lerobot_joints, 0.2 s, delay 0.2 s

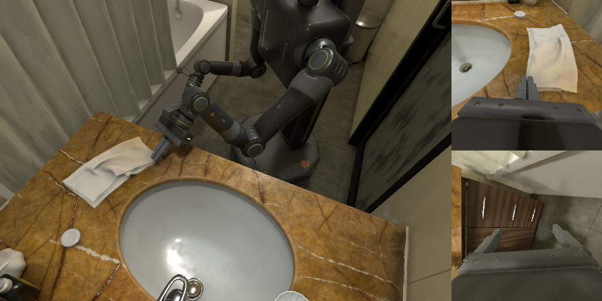R joints -5 1 112 34 -62 26, 493 -150 569, 67 47 -57, -19 -63 -75, 110. L joints 41 7 104 -17 -97 -157, 671 270 821, 73 32 -60, 40 -92 0, 2. Torso joints 473. Camera 679 778 1527, -25 -53 -81, -93 37 4
{"right_j1.pos": -5.2, "right_j2.pos": 1.4, "right_j3.pos": 112.1, "right_j4.pos": 34.4, "right_j5.pos": -61.8, "right_j6.pos": 26.4, "right_grip.pos": 100, "left_j1.pos": 41.1, "left_j2.pos": 7.1, "left_j3.pos": 104.4, "left_j4.pos": -16.8, "left_j5.pos": -97.0, "left_j6.pos": -157.1, "left_grip.pos": 2, "t1.pos": 473.1}

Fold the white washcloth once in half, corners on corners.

{"right_j1.pos": -5.2, "right_j2.pos": 1.4, "right_j3.pos": 112.1, "right_j4.pos": 34.4, "right_j5.pos": -61.8, "right_j6.pos": 26.5, "right_grip.pos": 100, "left_j1.pos": 38.5, "left_j2.pos": 7.6, "left_j3.pos": 109.8, "left_j4.pos": -16.3, "left_j5.pos": -99.7, "left_j6.pos": -158.1, "left_grip.pos": 3, "t1.pos": 473.1}
